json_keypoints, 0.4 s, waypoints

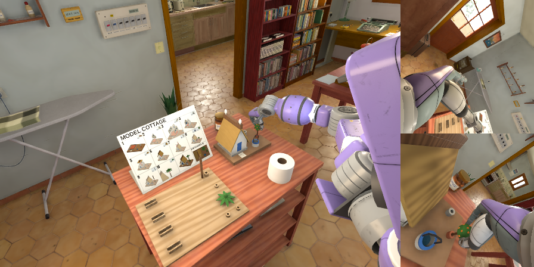R 191 -794 903, -26 -18 -95, 56 -83 0, 20, tips 15 22 124, 15 68 125, 7 45 65, -10 42 58. L 481 96 1269, 29 -95 -5, -90 -29 31, 96, tips 15 12 123, 21 -106 124, 4 -106 125, -13 -107 122. Base. Camera 379 162 1597, 10 -79 -61, -100 -7 -7
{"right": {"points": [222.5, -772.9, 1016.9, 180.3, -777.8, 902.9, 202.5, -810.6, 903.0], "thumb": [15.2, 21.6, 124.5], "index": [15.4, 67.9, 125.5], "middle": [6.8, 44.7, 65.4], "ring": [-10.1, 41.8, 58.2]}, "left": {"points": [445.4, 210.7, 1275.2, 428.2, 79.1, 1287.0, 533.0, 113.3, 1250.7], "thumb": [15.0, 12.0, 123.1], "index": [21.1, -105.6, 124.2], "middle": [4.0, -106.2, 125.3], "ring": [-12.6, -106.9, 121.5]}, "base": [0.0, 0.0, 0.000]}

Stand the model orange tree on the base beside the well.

{"right": {"points": [222.4, -772.5, 1005.0, 184.3, -783.5, 891.0, 198.3, -804.1, 891.0], "thumb": [16.0, 28.6, 123.5], "index": [15.9, 60.4, 123.5], "middle": [6.8, 44.7, 65.6], "ring": [-10.1, 41.7, 58.3]}, "left": {"points": [445.5, 210.5, 1275.2, 428.3, 78.9, 1287.0, 533.0, 113.1, 1250.7]}, "base": [0.1, 0.1, 0.000]}
